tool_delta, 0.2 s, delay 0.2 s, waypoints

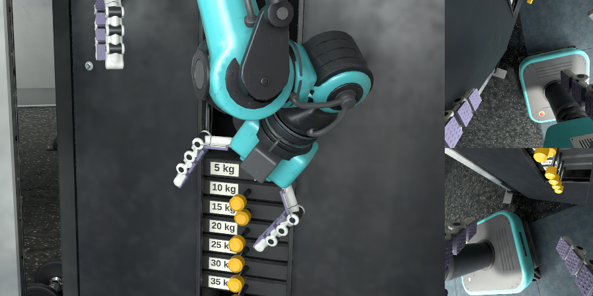R 2 268 807, -45 76 47, 79 58 -19, 116. L -162 99 969, 0 100 0, 28 0 -96, 116. Camera 871, 0 22 98, 100 -2 0

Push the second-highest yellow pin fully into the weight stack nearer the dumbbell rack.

done
